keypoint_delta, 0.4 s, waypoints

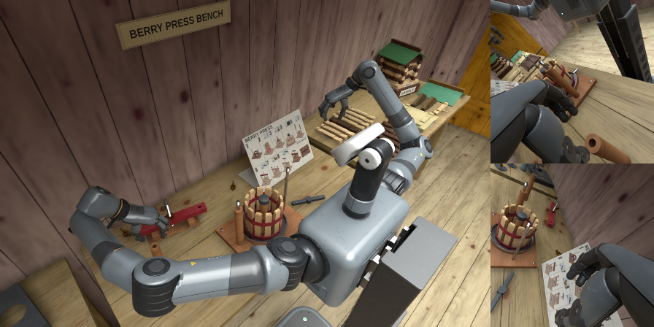R 360 654 1048, 0 100 0, -100 0 -4, 47, tips 17 15 124, 26 79 125, 6 78 124, -13 40 66. L -311 786 553, 1 100 1, -94 1 -34, 49, tips 17 -14 124, 27 -80 125, 6 -80 125, -13 -40 67. Base. Camera 1057, -1 66 75, 100 1 0

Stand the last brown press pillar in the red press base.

R500500500497500500506500501t500500500i500500500m500500500r500500499 L497571498501498501493501497t500499500i500501500m500500500r500500500 B500500500
